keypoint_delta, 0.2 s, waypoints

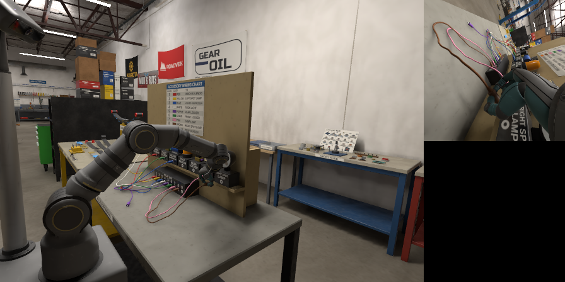R -7 343 954, 19 94 30, -67 -10 74, 4, tips 15 26 91, 15 49 91, 6 38 52. Base. Camera 1383, 1 15 99, 100 -4 0

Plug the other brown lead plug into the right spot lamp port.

R535505513492501501497502493t501510496i502490495m500499501 B500499500
